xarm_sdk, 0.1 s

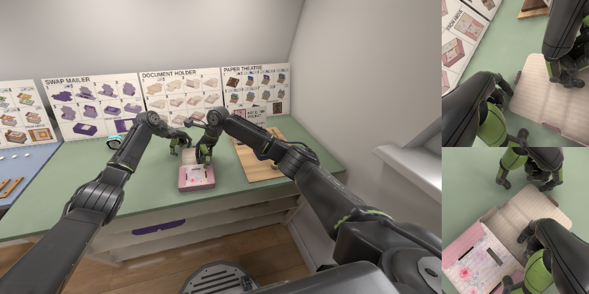R 504 -21 826, -60 18 -78, 79 31 -53, 40, tips 15 9 115, 15 85 116, 6 44 74, -10 40 66, -21 39 59. L 623 57 810, -18 -1 -98, -67 74 12, 40, tips 15 -9 115, 15 -84 116, 6 -44 74, -10 -40 66, -21 -39 60. Base. Head -12 44. Camera 102 -18 1315, 70 -15 -70, -21 -98 0
right.set_servo_cartesian([503.8, -21.1, 826.4, -145.8, -19.0, 99.2])
right.set_gripper_position(352)
right.move_thumb(14.8, 9.3, 115.5)
right.move_index(15.0, 84.5, 116.5)
right.move_middle(6.1, 43.6, 73.8)
right.move_ring(-10.0, 39.8, 65.7)
right.move_little(-20.9, 39.3, 59.5)
left.set_servo_cartesian([622.8, 57.1, 809.6, 173.3, -7.8, -137.0])
left.set_gripper_position(350)
left.move_thumb(14.9, -9.3, 115.3)
left.move_index(15.2, -83.9, 116.2)
left.move_middle(6.1, -43.8, 74.2)
left.move_ring(-9.6, -40.0, 65.8)
left.move_little(-21.0, -39.0, 59.6)
base.move(0.0, 0.0, 0.0)
head.move(-12.1, 44.0)

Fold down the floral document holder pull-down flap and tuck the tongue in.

right.set_servo_cartesian([502.4, -21.8, 822.4, -144.9, -18.7, 98.9])
right.set_gripper_position(399)
right.move_thumb(14.7, 9.2, 115.4)
right.move_index(13.8, 94.8, 117.3)
right.move_middle(6.1, 43.6, 74.2)
right.move_ring(-10.1, 39.8, 65.7)
right.move_little(-20.5, 39.3, 59.6)
left.set_servo_cartesian([621.6, 57.6, 807.5, 172.9, -7.9, -137.0])
left.set_gripper_position(347)
left.move_thumb(15.5, -9.3, 115.4)
left.move_index(14.7, -83.8, 116.7)
left.move_middle(6.0, -43.7, 74.2)
left.move_ring(-9.8, -39.5, 66.2)
left.move_little(-21.6, -39.0, 59.8)
base.move(-0.1, 0.1, 0.0)
